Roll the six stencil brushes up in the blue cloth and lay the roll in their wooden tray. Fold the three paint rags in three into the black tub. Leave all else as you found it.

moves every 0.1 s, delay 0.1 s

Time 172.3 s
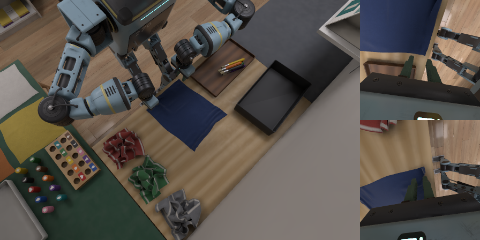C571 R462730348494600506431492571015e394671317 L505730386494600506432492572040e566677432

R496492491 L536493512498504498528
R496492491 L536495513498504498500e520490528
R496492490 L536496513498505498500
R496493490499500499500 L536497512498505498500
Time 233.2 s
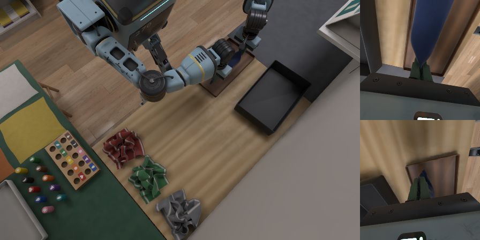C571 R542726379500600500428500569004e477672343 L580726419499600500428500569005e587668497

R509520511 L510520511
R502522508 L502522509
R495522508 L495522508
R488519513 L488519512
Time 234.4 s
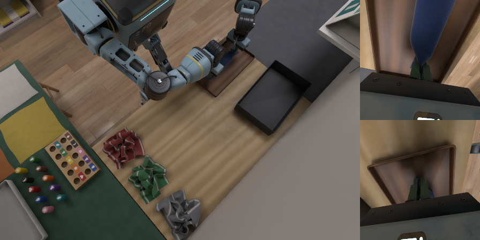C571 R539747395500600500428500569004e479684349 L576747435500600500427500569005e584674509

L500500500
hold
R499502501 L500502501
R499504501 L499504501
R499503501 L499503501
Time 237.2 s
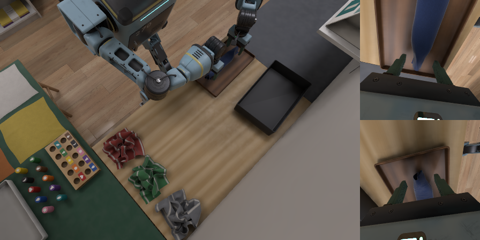C571 R538741395500600500428500569070e478681347 L576741435500600500427500569070e584672511

R499477500 L500477501e500491502
R499478499 L500478501
R500482499 L501482500
R500488499 L501488500
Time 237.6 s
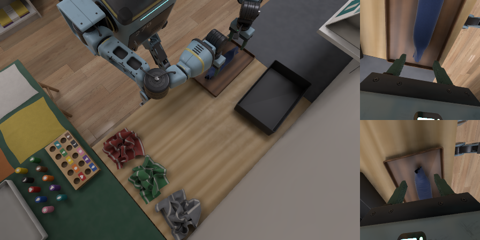C571 R538729395500600500428500569070e479676346 L576730436500600500427500569070e584668512

R500494500 L500494500
hold
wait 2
B500499500
B500496500
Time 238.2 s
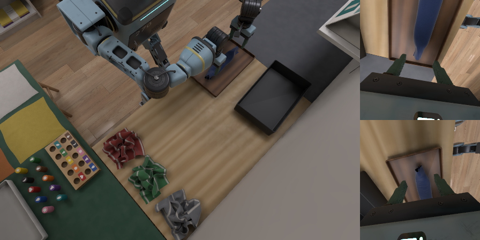C571 R538727395500600500428500569070e479674346 L576727436500600500427500569070e584667513

B501492500
B501488500
L500500499 B502484500
B502481500
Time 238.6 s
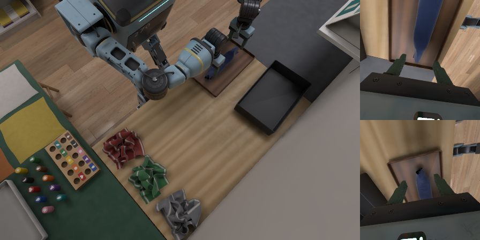C571 R536727393500600500428500569070e477674344 L574727434500600500427500569070e582667510

B502478500
B502474500
B503471500
R499500499 B503469500
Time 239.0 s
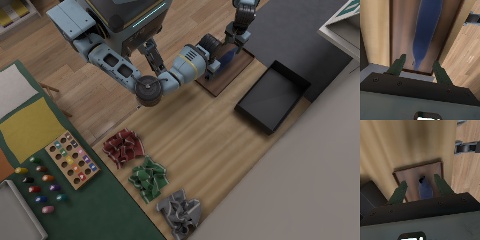C571 R530727385500600500428500569070e471674336 L568728426499600500427500569070e575667503

B503467500
B503465500
B504464500
B504463500
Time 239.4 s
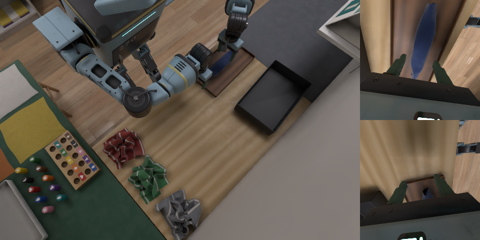C571 R520727374500600500428500569070e461674325 L558727415500600500427500569070e566667492

B504462500
B503462500
B503463500
B504464500
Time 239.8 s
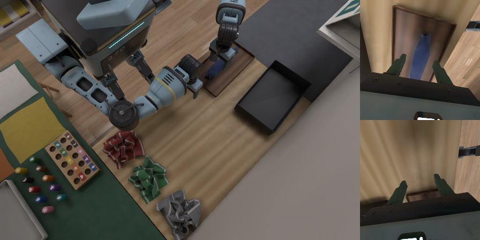C571 R509727361500600500428500569070e450674312 L548727402500600500427500569070e555667479

B504465500
B503467500
B503469500
B503471500
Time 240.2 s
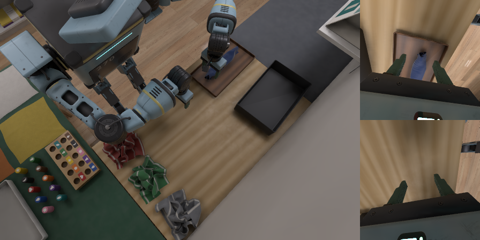C571 R499727349500600500428500569070e440674300 L538727390500600500427500569070e545667467

B502473500
B502477500
B502481500
B502484500
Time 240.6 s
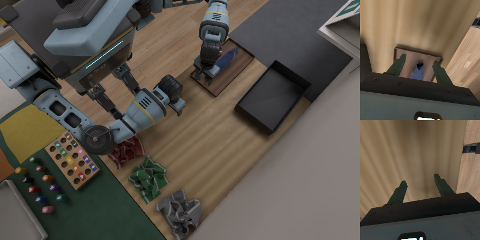C571 R491727340500600500428500569070e433674291 L530727381500600500427500569070e537667458

B501487500
B501491500
hold
hold
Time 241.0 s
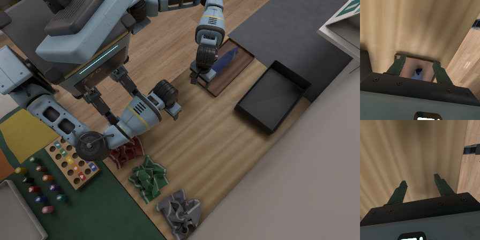C571 R487727335500600500428500569070e429674286 L526727376500600500427500569070e534667453

hold
R494498493500500500462 L494500492500501500462
R487497484 L487499481500502500500
R481495476500501500500 L480498471500504500500
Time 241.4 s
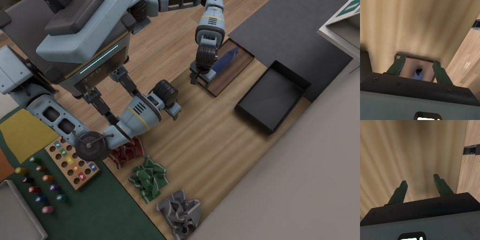C571 R487727335500600500427500569061e428674285 L525727375500600500428500569066e534668451

R477494472 L476498466500504500500
R475494470500501500500 L474499465500504500500
R474494470 L474499465500504500500e504502456
R473495471 L473499465500505500500e502501456
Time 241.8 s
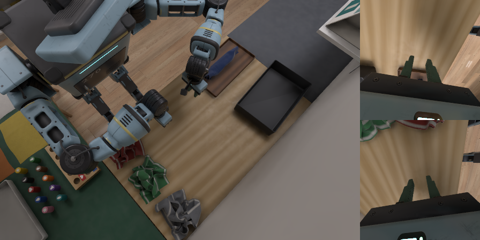C571 R477725323500600500428500570032e418673275 L515727361500600500432500573032e537670435

R473496471499501501500 L472499465500505500500e499502455
R473496471 L472500466500504500500e496503456
R473495471500501500500 L472500466499504500500e493503457
R473497471500501500500 L471500467500505500500e491503457
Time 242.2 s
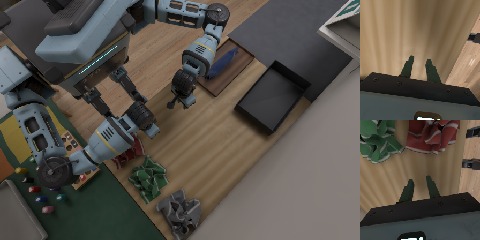C571 R465722310500600500429500571032e404671265 L503726346500600500437500578032e537671415

R472499472 L470500468500505500500e489503458
R472499472499501501500 L469500468500505501500e486502459
R472499471499502501500 L469501469499506501500
R472500472500502500500 L468503470499507500500
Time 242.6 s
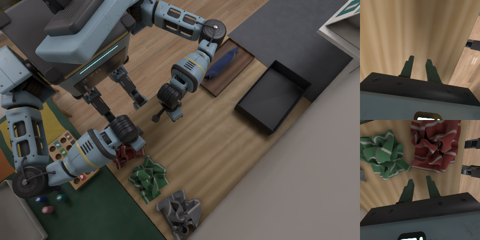C571 R454722300500600500430500571032e387670258 L492727333500600500442500582032e532672396

R471501473500502500500 L468505470500507500500
R470500473500502501500 L468507470500507500500
R470500473500502501500 L469509470499506500500
R471500475500502500500 L469511471499506500500
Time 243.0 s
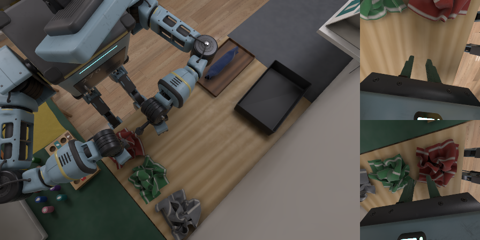C571 R440721286500600500432500574032e370670255 L476729318500600501452499588032e522674379

R471500475500503500500 L469512472500507500500e472504469
R470500475 L468513472500507500500e471504472
R471500476499502501500 L470513473499506500500e470505474
R478499481499502501500 L476511479499505500500
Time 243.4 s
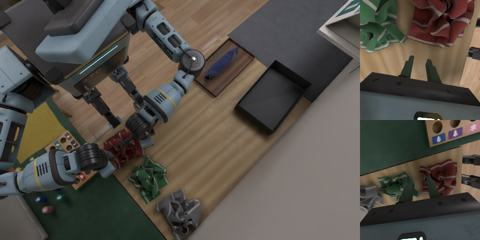C571 R427721275500600500435500576032e352669256 L462734305500600501461499592032e510676365

R485500488 L484508486499504500500
R493500494 L492504493
R498500498
hold
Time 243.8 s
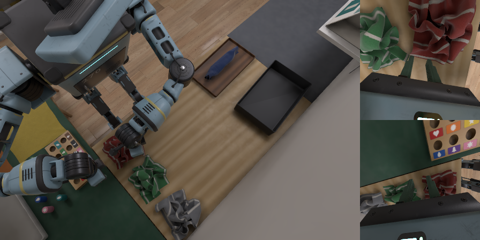C571 R420721269500600500436500577032e344668257 L455738298500600500467500594032e501678359

hold
L500503500
L500507500500501500500
L500511500500502500500
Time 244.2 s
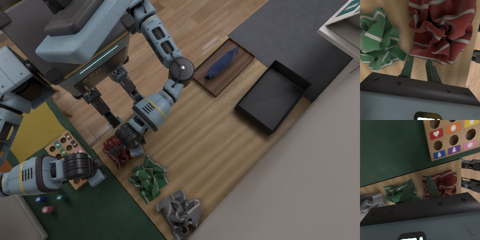C571 R419721269500600500436500577032e344668257 L455738298500600499467501594032e501678359

L500513500500502500500
L501514500500502500500
L500515501500502500500
L500515501500502500500
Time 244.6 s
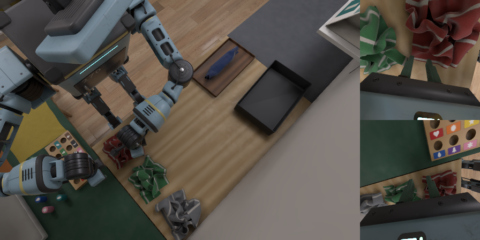C571 R419721269500600500436500577032e344668257 L455744298500600500470500595032e501681360

L500514500500502500500
L500511500
L500508500
hold
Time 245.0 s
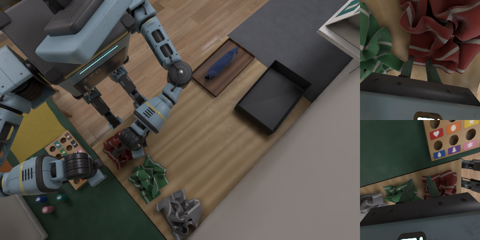C571 R419721269500600500436500577032e344668257 L455750298500600500472500596032e500685360

hold
L500501500
hold
L500501500500500500497
hold
L500501500500500500497
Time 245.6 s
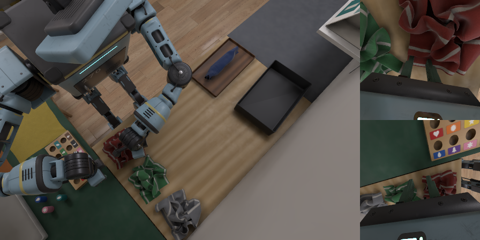C571 R419721269500600500436500577032e344668257 L455750298500600500472500596029e500685360

hold
L500501500500500500497
hold
L500501500500500500497
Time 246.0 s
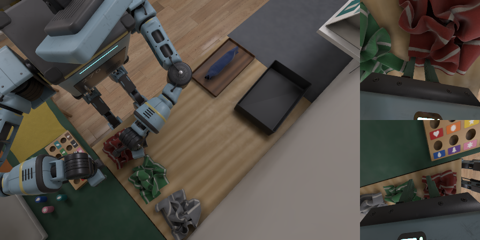C571 R419721269500600500436500577032e344668257 L455750298500600499472501596024e500685360

hold
L500501500501500500497
hold
L500501501500500500497
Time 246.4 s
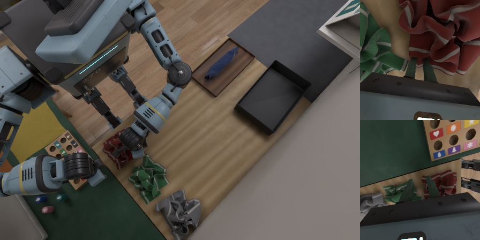C571 R419721269500600500436500577032e344668257 L455750298500600500472500596018e499685360

hold
L500501500500500500497
hold
L500501500500500500497
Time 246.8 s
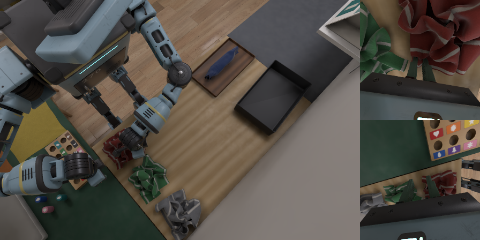C571 R419721269500600500436500577032e344668257 L455750298500600500472500596013e499685360

hold
L500501500500500501497
hold
L500501501500500500497
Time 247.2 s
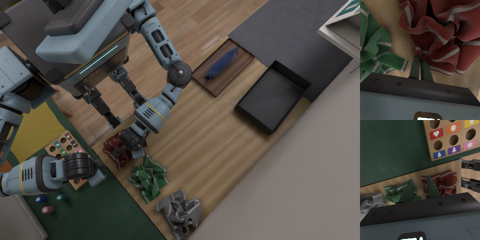C571 R419721269500600500436500577032e344668257 L455750298500600500472500596006e500685360

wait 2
L500501500
hold
L500501500501500500506
hold
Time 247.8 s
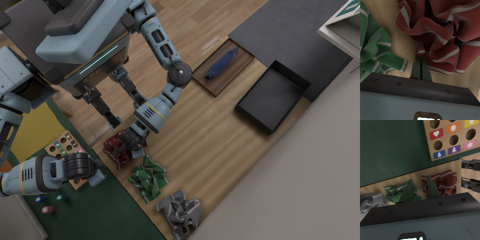C571 R419721269500600500436500577032e344668257 L455750298500600499472500596002e500685360

L500501500500500500500
hold
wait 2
L503498501500498500490
L506495503500495500500
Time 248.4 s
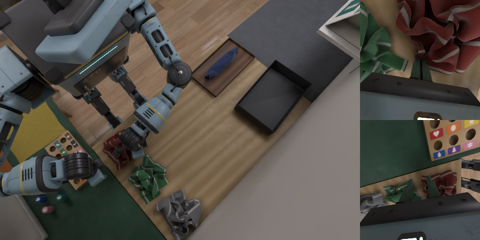C571 R419721269500600500436500577032e344668257 L455750298500600500472500596002e499685360

L510492505500492500500
L512490507500491500500e512492507
L512492509500489500500
L512495510501488500500
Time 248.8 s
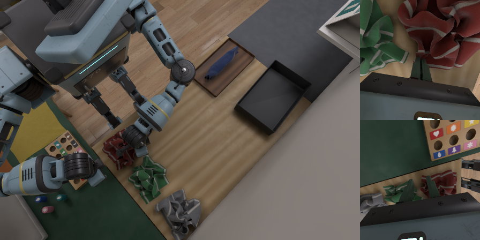C571 R419721269500600500436500577032e344668257 L459747300500600500462500593002e503683362

L511497512501487500500
L510497513500487500500
L510499514500487500500
L509499515501488500500
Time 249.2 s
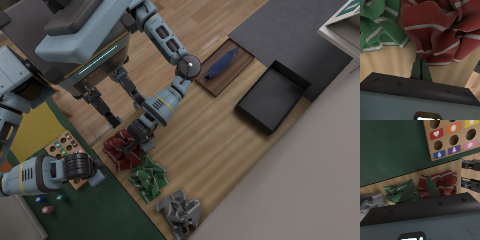C571 R419721269500600500436500577032e344668258 L464745305500600500445500584002e509683367

L506500512501491500500
L504500509500494500500
L502500505500496500500
hold
